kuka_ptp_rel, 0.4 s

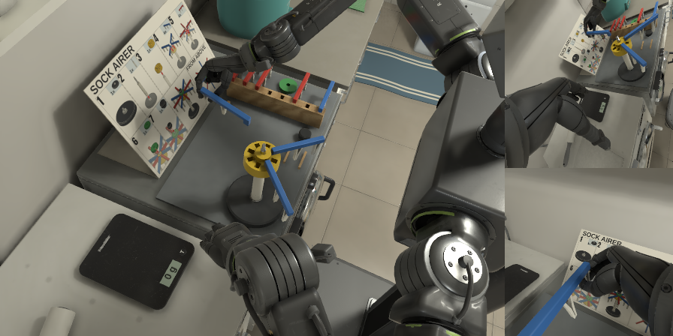R joints 114 39 -126 108 38 -24 115, 585 -51 250, 14 55 -83, 98 7 21, 8, tips 13 31 104, 20 52 105, 5 51 105, -8 36 47, -19 35 43. L joints 100 97 -68 134 108 -81 7, 337 305 344, -6 5 -100, -82 57 8, 81, tips 13 10 103, 18 -89 104, 3 -90 105, -11 -90 102, -24 -88 86. Torso joints 786. Base. Camera 264 512 939, 18 -52 -83, -91 -42 7

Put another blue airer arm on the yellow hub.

R: PTP_REL {A1 6.74, A2 -20.70, A3 -11.65, A4 -13.36, A5 0.32, A6 34.29, A7 8.77}
R: GRIP(0.0)
L: PTP_REL {A1 0.04, A2 -0.05, A3 0.06, A4 0.10, A5 0.00, A6 -0.04, A7 0.15}
